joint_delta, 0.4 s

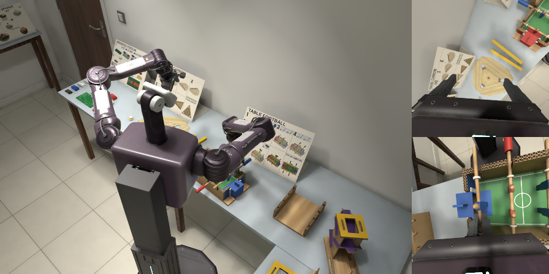R joints 88 26 -121 79 -76 17 170, 430 -204 102, -36 -11 -93, 43 86 -27, 7. L joints 122 37 -109 87 -74 7 -127, 629 199 431, 42 -2 -91, -90 -5 -42, 110. Torso joints 800. Base. Camera -709 -481 1446, 69 26 -68, 33 -94 -2

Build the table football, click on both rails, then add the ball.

R496495498495499499501494 B500500500
